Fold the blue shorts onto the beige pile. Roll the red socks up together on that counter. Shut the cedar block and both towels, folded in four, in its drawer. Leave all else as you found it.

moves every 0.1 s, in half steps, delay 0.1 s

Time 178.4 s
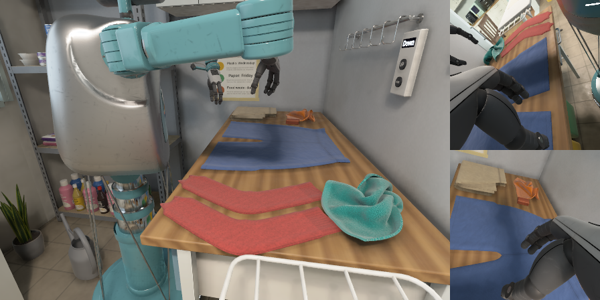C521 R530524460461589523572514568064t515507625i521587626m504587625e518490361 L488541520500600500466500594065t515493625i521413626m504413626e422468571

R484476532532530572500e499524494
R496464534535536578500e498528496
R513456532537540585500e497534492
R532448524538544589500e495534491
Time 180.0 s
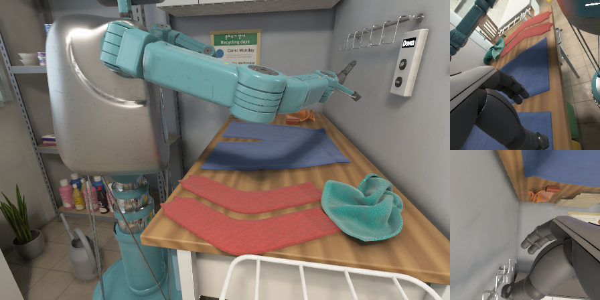C521 R604514456583459537488552585064t515507625i521587626m504587625e517515368 L488541520500600500466500594065t515493625i521413626m504413626e422468571

R510580572521536583500
R494586550519536585500
R498582498522542587500
R505578442528550588500
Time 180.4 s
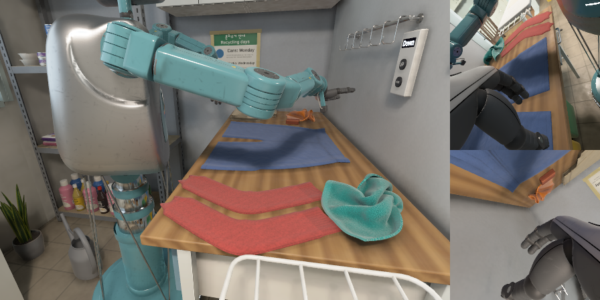C521 R607534465599515508488529595064t515507625i521587626m504587625e519517383 L488541521500600500466500594065t515493625i521413626m504413626e422468571

R500572411531552586500e499506492
R488564408531548582500e496508483
R476554425528542574500e496506483
R468540442525536565500e498504486
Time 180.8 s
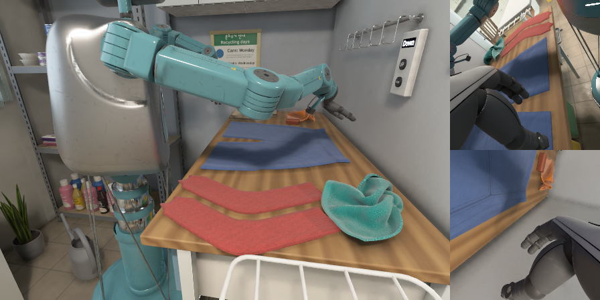C521 R605551447570570486513507599064t515507625i521587626m504587625e519518381 L488541520500600500466500594065t515493625i521413626m504413626e422468571

R465530456522528557500e497504488
R468520466519522546500
R472514477514516536500
R479508486511512525500
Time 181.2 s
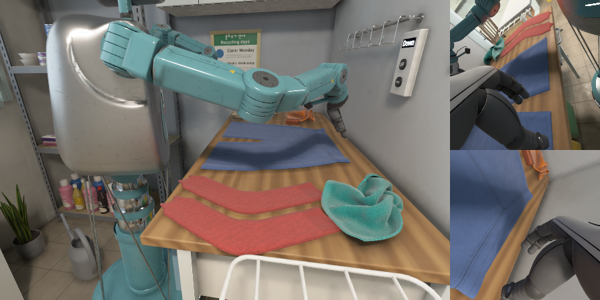C521 R596558438534593488531500595064t515507625i521587626m504587625e518518378 L488541520500600500466500594065t515493625i521413626m504413626e422468571

R489504491506508515500
R494500495503504506500
R498500498500500502500
hold
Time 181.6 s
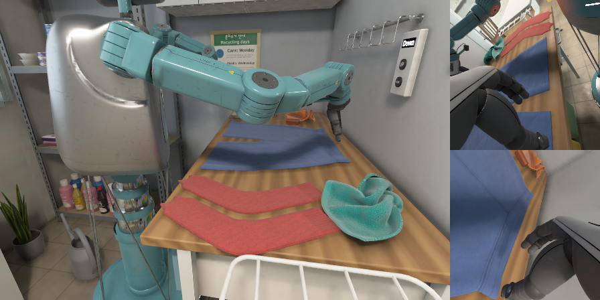C521 R594558437524597491535500594064t515507625i521587626m504587625e518519377 L488541520500600500466500594065t515493625i521413626m504413626e422468571

hold
hold
L500500502
L499500508500498500500
L496500518500494500500
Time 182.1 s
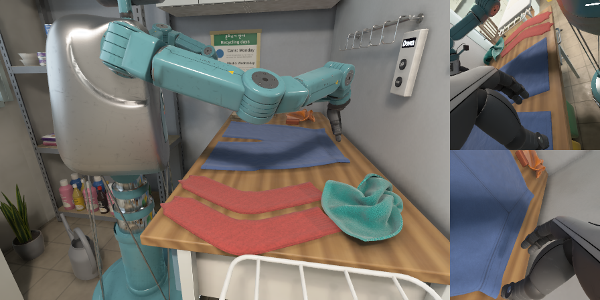C521 R594559437524597491535500594064t515507625i521587626m504587625e518518377 L488541521500600500466500594065t515493625i521413626m504413626e422468572

L495502528500492498500
L492502537500488498500
L487504547500484498500
L484506553498482498500e451516511
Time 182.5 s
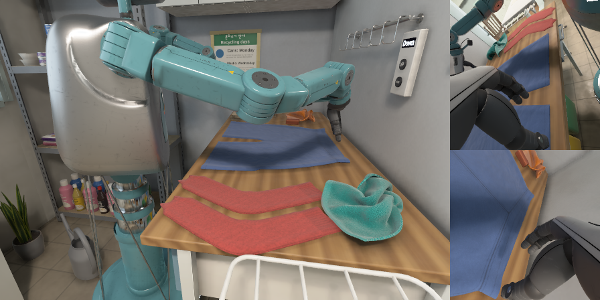C521 R594559437524597491535500594064t515507625i521587626m504587625e518518377 L487541527501600500459500591065t515493625i521413626m504413626e415471574

L480510556496480500500e447522510
L475514558494478499500e438534511
L469518557492476501500e432548510
L468524553490474501500e433556507
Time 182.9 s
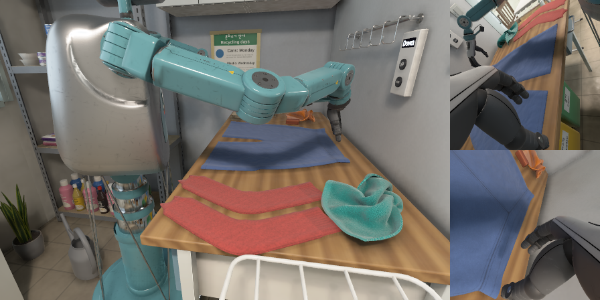C521 R594559437524597491535500594064t515507625i521587626m504587625e518518377 L482544539502600497446504584065t515493625i521413626m504413626e403477576

R496496504 L496500502500500500500
L498500502500500500500
hold
L498500502
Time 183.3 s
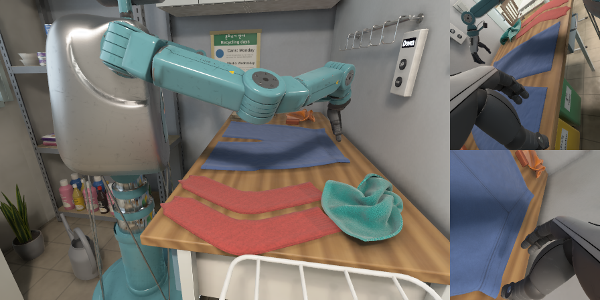C521 R594558437524597491535500594064t515507625i521587626m504587625e518518377 L482544539502600497446504584065t515493625i521413626m504413626e404476576

hold
B499499499
B495492499
B488479500
B482467500
B480463500
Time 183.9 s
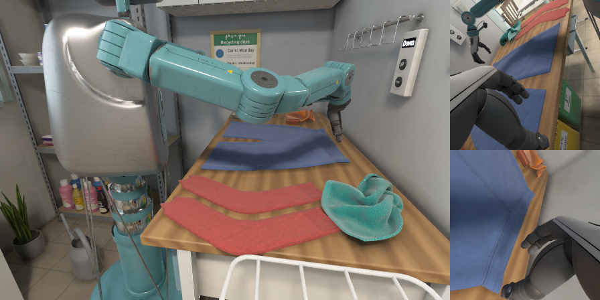C521 R592558431524596490535500594064t515507625i521587626m504587625e516518368 L480544533502600496446504584065t515493625i521413626m504413626e402477566

B482469500
B489481500
hold
hold
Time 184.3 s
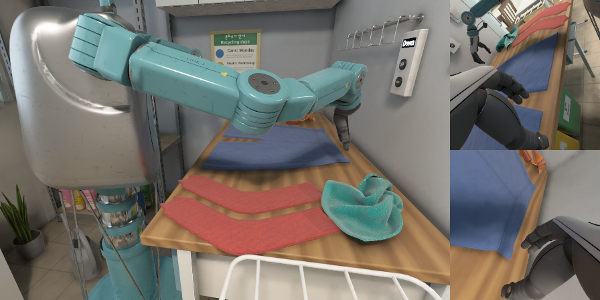C521 R590558416525597491535500594064t515507625i521587626m504587625e514518357 L478544518502600497446504584065t515493625i521413626m504413626e400477556

L502502504
hold
hold
hold
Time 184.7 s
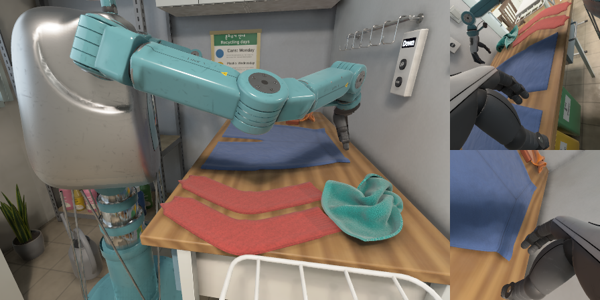C521 R590558417524597491535500594064t515507625i521587626m504587625e514518358 L478544520502600497446504584065t515493625i521413626m504413626e400477556

hold
hold
L498500504500498500500
L497502512498494500500
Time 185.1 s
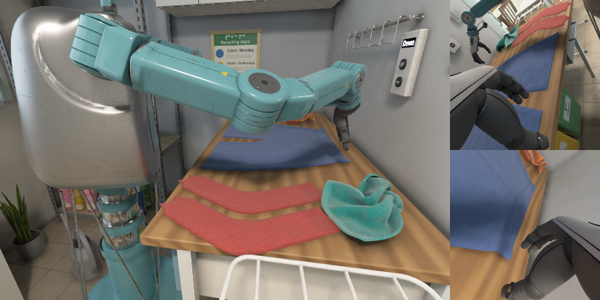C521 R590558417524597491535500594064t515507625i521587626m504587625e514518358 L478544520502600497446504584065t515493625i521413626m504413626e400477556

L492504519498490502500
L489506525496486502500
L485508528494482501500e468526500
L483512530492478503500e464532500
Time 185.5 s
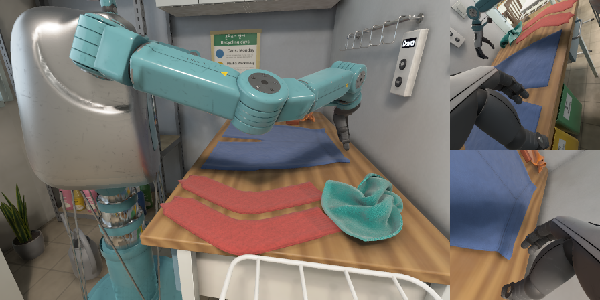C521 R590558417524597491535500594064t515507625i521587626m504587625e515519358 L476545524502600494439506579065t515493625i521413626m504413626e394481557

L483518528490476503500e460546499
L483524522485476504500
L484532514483476504500
L492538501479476506500e469584490
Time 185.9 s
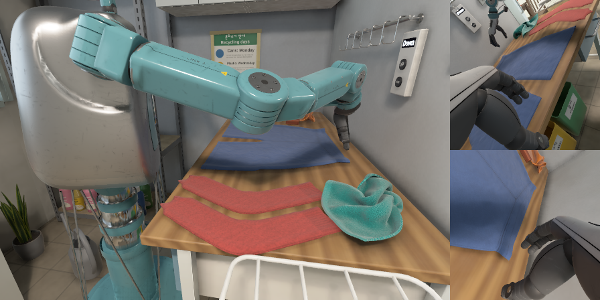C521 R590558417525597491535500594064t515507625i521587626m504587625e514518358 L472549529501599485426511566065t515493625i521413626m504413626e385494556

L500542484475480505500e481588490
L512544465473486505500e500598486
L524544444471490507500e518604482
L537538424471496507500e537606476
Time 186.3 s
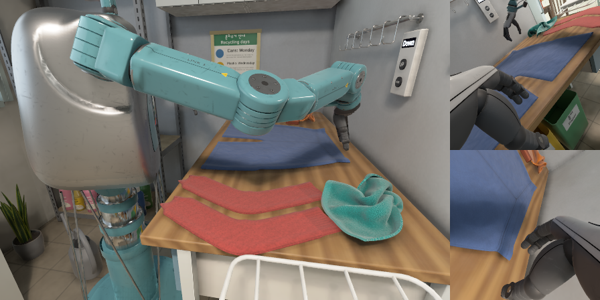C521 R590558417525597491535500594064t515507625i521587626m504587625e515518358 L473558524500594467417519553065t515493625i521413626m504413626e385514553

L547532403471504507500e557602472
L556520381473510507500
L561508366479516506500
L561492354485522504500e611566458
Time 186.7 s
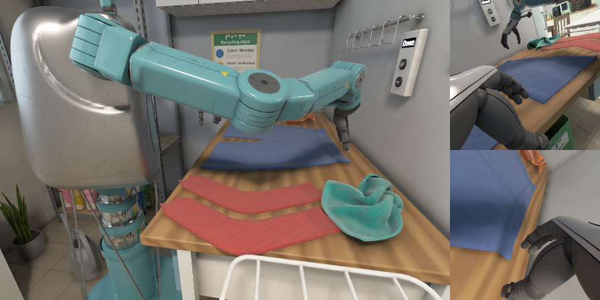C521 R590558417524597491535500594064t515507625i521587626m504587625e515518358 L484564501493586449418525552065t515493625i521413626m504413626e401535546

L556480345490528503500e624546454
L546470340498532502500e633526449
L534464341504534500500e635508445
L521462345512534497500e632492440
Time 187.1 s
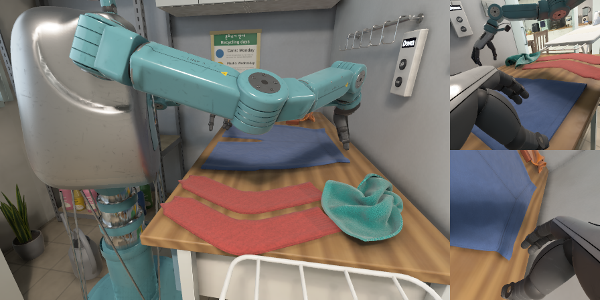C521 R590558417525597491535500594064t515507625i521587626m504587625e514518358 L495559467479583448430525567065t515493625i521413626m504413626e429541536

L508464356519534494500e624476437
L497468367523534491500e614464434
L487476380526532487500e600458431
L480486395526532481500e584460431
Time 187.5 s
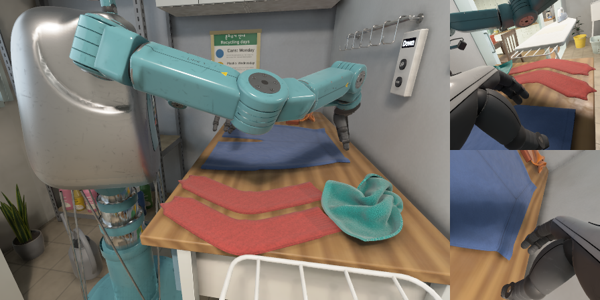C521 R590558417524597491535500594064t515507625i521587626m504587625e515518358 L496553438472590467451516586065t515493625i521413626m504413626e454534522

L476492411525530475500
L474496425521530472500
L473496435517530474500
L476498445515526476500
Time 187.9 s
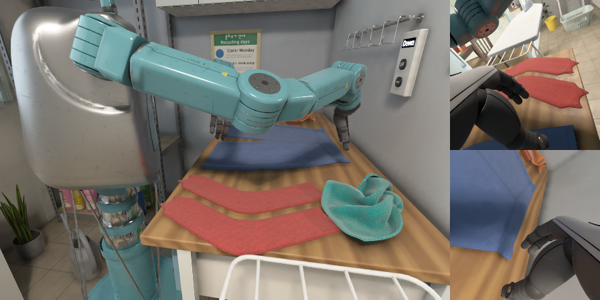C521 R590558417524597491535500594064t515507625i521587626m504587625e515518358 L491551420484598490474506596065t515493625i521413626m504413626e466528508

L479498457511522477500e519492456
L483498468506518483500e510498465
L489500477505514489500e507498475
L493500487503508492500
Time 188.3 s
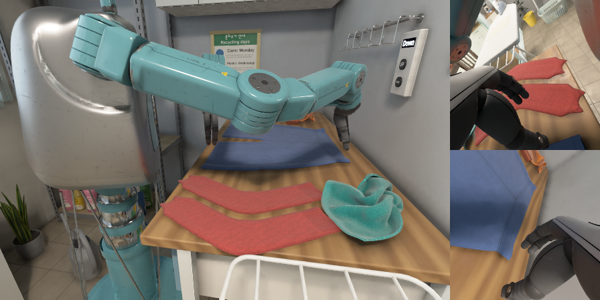C521 R590558417525597491535500594064t515507625i521587626m504587625e514518358 L488551412498600499490501599065t515493625i521413626m504413626e470526500

hold
hold
L502500500
hold
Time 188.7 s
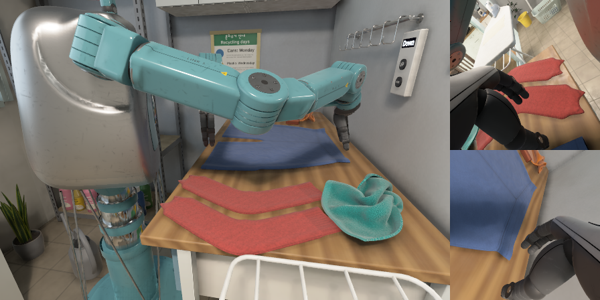C521 R590558417524597491535500594064t515507625i521587626m504587625e514518358 L487551411500600500492500600065t515493625i521413626m504413626e470526500

B501501500
B505508500
L500500500 B512520500
B519531500
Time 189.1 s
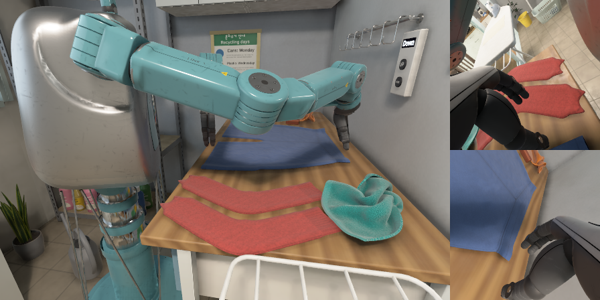C521 R591558419525597491535500594064t515507625i521587626m504587625e515518362 L488551413500600500492500600065t515493625i521413626m504413626e471526504

B522535500
B520531500
B513520500
hold
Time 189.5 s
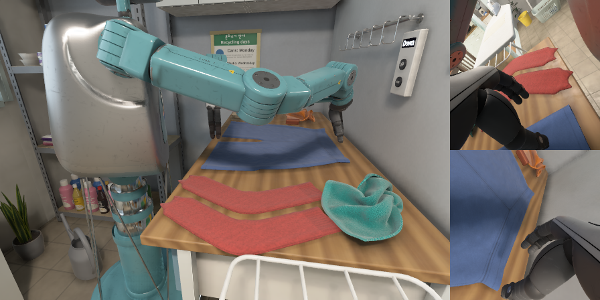C521 R595558437524597491535500594064t515507625i521587626m504587625e519518378 L492551430500600499492501600065t515493625i521413626m504413626e474526520

hold
hold
hold
hold
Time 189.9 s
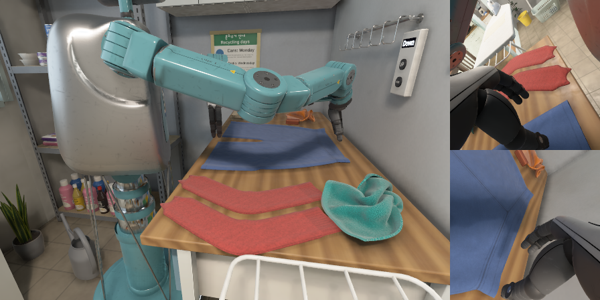C521 R595558436524597491535500594064t515507625i521587626m504587625e519518377 L492551430500600500492500600065t515493625i521413626m504413626e474526519

hold
hold
R500508500 L498514500500502500500
R500518502 L494532499500506500500
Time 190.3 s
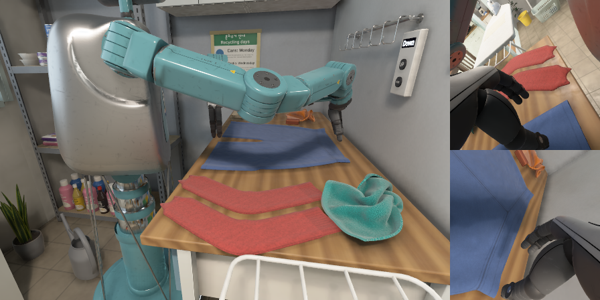C521 R595558437525597491535500594064t515507625i521587626m504587625e519518377 L492551430500600500492500600065t515493625i521413626m504413626e474527519

R502528502500498502500 L490548501500510500500
R502532502500496502500 L490558501500512500500
R502534502500496502500 L492558499500514500500
R502534502500498502500 L492552499500514500500
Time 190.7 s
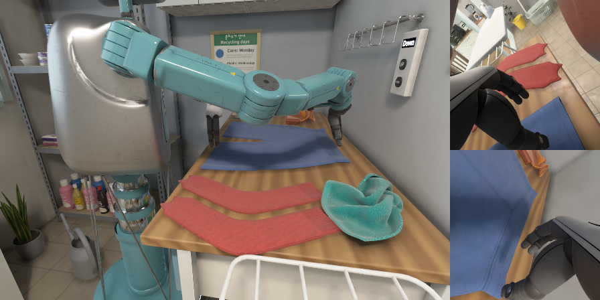C521 R595564437524597491533501594064t515507625i521587626m504587625e518520380 L490562430500600500500500600065t515493625i521413626m504413626e471532520

R502532502500498502500 L494546499500512500500
R502530502 L496540500500508500500
R504528500 L498534500500504500500
R504526500 L500528500
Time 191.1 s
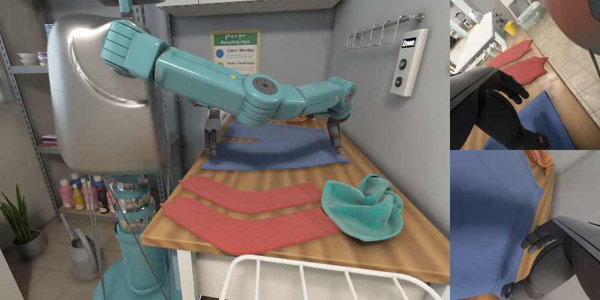C521 R596572437523597491532501595064t515507625i521587626m504587625e518522383 L489572430500600500508500600065t515493625i521413626m504413626e469536519

R504520500 L500520500
R502514500 L500512500
R502508500
L500502500
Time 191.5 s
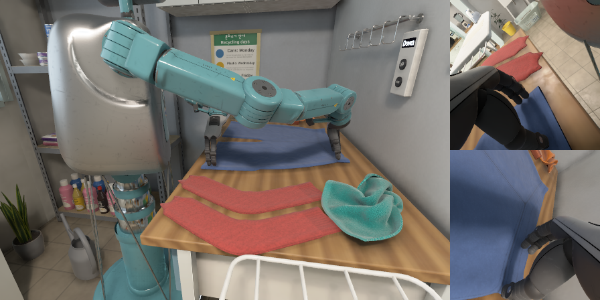C521 R596575437523597491532501595064t515507625i521587626m504587625e518523384 L489575430500600500508500600065t515493625i521413626m504413626e468537519

hold
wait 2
R500502500 L500502500
R500504500 L500504500
R498506500 L500506500
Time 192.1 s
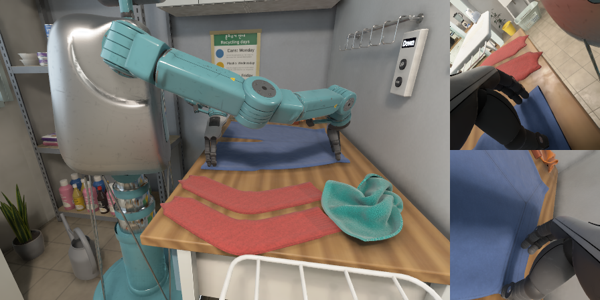C521 R596576438523597491532501595064t515507625i521587626m504587625e518523385 L489576430500600500508500600065t515493625i521413626m504413626e468537519

R500506500
R500506500 L500504500
R500506500 L500506500
R500506500 L500506500
